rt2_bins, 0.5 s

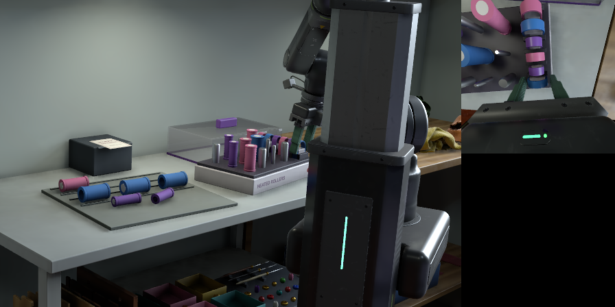R 454 294 76, 5 21 -98, 97 -24 0, 49. Base. Camera -1404 -274 514, 90 37 -23, 39 -92 6

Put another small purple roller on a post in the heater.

0 125 130 197 132 125 125 176 128 128 128
